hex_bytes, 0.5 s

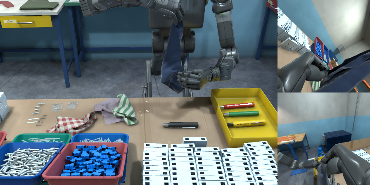R 148 346 1109, 45 69 56, 86 -17 -48, 0, tips 13 41 124, 21 48 125, 4 50 126, -13 47 121, -28 49 110. L 171 597 1089, -99 -9 12, 12 0 99, 0, tips 14 -40 125, 21 -50 126, 4 -50 125, -13 -47 121, -28 -49 110. Base. Camera 808, -1 53 85, 100 1 0

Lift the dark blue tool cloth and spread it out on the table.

7FC8017FE800800800FFF8008008008008008008008008008008008008008008008AC7426A08347657F5FF3800800800800800800800800800800800800800800800800800800
